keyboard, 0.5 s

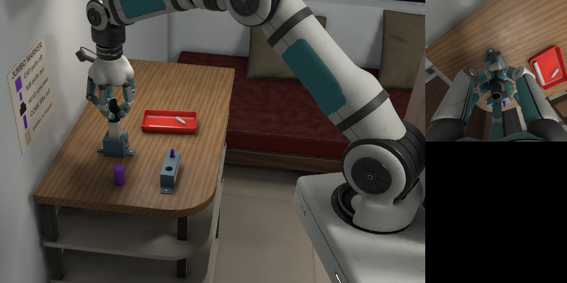R -208 688 1116, 1 100 0, 100 -1 1, 24, tips 0 -20 146, 19 -9 146, 14 15 147, -9 17 146, -19 -4 145. Camera 813, 3 57 82, 100 -5 0

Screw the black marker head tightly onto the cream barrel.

> e5 z2 thumb 0 -15 7 index 18 -10 11 middle 17 17 12 ring -10 20 12 little -21 -1 11
